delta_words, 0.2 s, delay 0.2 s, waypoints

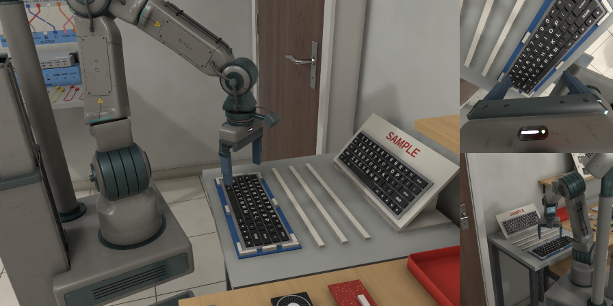R 10 431 792, 0 100 0, -60 0 -80, 110. Base. Camera 518, -2 44 90, 100 5 0

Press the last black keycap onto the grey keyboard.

R left 2 up 6 near 5 cw 24 B500500500
